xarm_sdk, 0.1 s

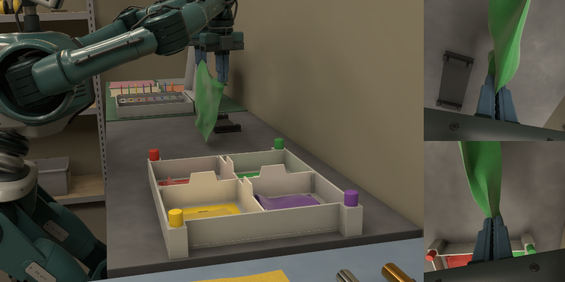R 511 -24 219, 0 1 -100, 99 17 0, 2. L 485 173 222, -1 0 -100, -100 -10 1, 2. Base. Camera 232 -1376 401, 17 95 -25, 98 -19 -4
right.set_servo_cartesian([511.4, -24.0, 218.6, 179.8, -0.8, 99.9])
right.set_gripper_position(15)
left.set_servo_cartesian([485.2, 173.2, 221.9, 179.4, 0.0, -84.4])
left.set_gripper_position(18)
base.move(0.0, 0.0, 0.0)

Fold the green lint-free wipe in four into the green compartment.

right.set_servo_cartesian([522.0, -11.4, 232.2, 179.8, -0.8, 94.7])
right.set_gripper_position(5)
left.set_servo_cartesian([510.6, 189.8, 234.3, 179.6, 0.3, -87.4])
left.set_gripper_position(30)
